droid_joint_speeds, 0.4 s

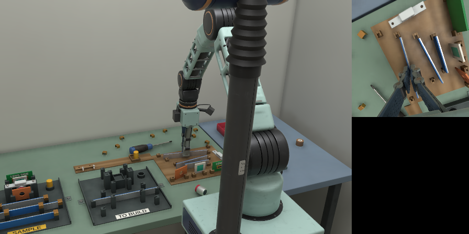R joints 4 40 -1 100 1 39 -88, 536 -41 30, 0 0 -100, -99 13 0, 4. Torso joints 382. Base. Camera -694 529 803, 83 -36 -43, -38 -92 3

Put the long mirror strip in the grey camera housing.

[-0.01, -0.10, -0.01, 0.02, 0.01, 0.08, 0.05, 1.00, 0.000, 0.000, 0.000, 0.000]
